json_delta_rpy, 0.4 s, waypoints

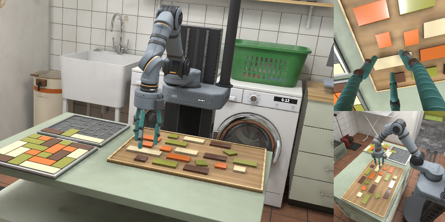R 577 -8 49, 0 -1 -100, -53 85 -1, 72. Camera 1891 456 573, -92 -27 -27, -31 95 9

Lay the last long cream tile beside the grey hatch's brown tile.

{"arm": {"position": {"x": -0.2, "y": 7.3, "z": -4.3}, "rotation": {"roll": 0.7, "pitch": 0.1, "yaw": 0.3}}}
